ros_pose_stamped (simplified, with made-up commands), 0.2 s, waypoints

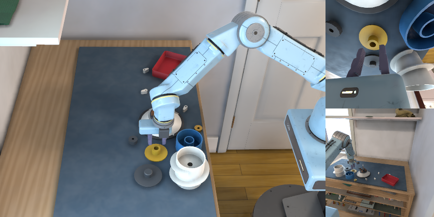R 657 66 70, 0 -1 -100, -100 -4 0, 35. Base. Camera 732 1052 1158, -5 -72 -69, -100 4 4
pose: {position: {x: 0.6575, y: 0.0659, z: 0.0700}, orientation: {x: 0.722, y: -0.692, z: 0.004, w: 0.002}}
gripper: {position: 0.0350}
base: {forward: 0.0000, left: 0.0000, turn_left: 0.000}

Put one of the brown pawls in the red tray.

pose: {position: {x: 0.6336, y: -0.0048, z: 0.1046}, orientation: {x: 0.840, y: -0.541, z: 0.034, w: 0.022}}
base: {forward: -0.0001, left: 0.0000, turn_left: 0.000}
